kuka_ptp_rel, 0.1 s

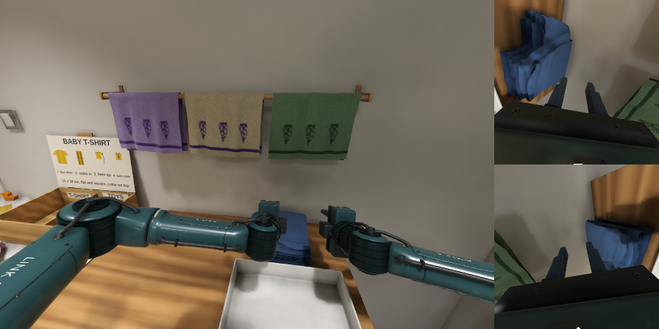R joints 80 46 -94 112 12 -60 -1, 601 -151 966, 91 10 -40, -40 1 -92, 36. L joints 84 20 -99 100 14 -72 6, 600 1 970, 91 -12 -39, 40 1 92, 36. Torso joints 361. Base. Head 8 22. Camera 121 13 1326, 92 13 -38, 14 -99 0

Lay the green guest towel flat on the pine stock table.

R: PTP_REL {A1 -1.28, A2 0.37, A3 0.23, A4 0.51, A5 -5.46, A6 -0.77, A7 1.85}
L: PTP_REL {A1 -0.35, A2 -0.22, A3 -0.78, A4 0.25, A5 -4.33, A6 -1.46, A7 1.38}
